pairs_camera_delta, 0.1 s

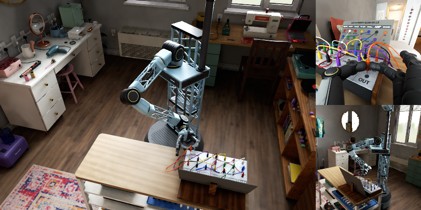R 224 301 1709, 15 62 -77, -99 10 -12, 3, tips 0 -15 158, 30 94 176, 0 11 161, -30 95 177. Base. Camera 1410, 0 -77 -63

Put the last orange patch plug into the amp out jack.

position x=+0 y=+3 z=+6 rotation rx=-0.3 ry=-0.4 rz=+0.5 grip=-3 thumb thumb_x=+0 thumb_y=+17 thumb_z=-11 index index_x=+0 index_y=+0 index_z=+0 middle middle_x=+0 middle_y=-27 middle_z=-20 ring ring_x=+0 ring_y=+0 ring_z=+0
